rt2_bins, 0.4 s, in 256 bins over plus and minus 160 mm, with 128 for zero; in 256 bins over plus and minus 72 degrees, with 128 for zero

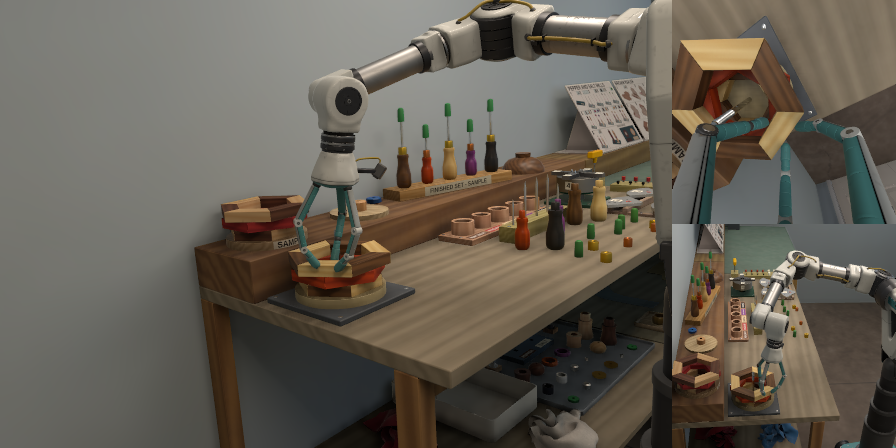R 591 37 100, 13 6 -99, -38 92 1, 41, tips 0 -33 200, 20 14 199, -19 14 198. Base. Camera -87 832 403, 62 -75 -22, -78 -62 -7

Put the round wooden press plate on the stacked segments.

0 136 74 172 128 130 124 173 128 128 128 135 130 129 121 131 129 128 128 128
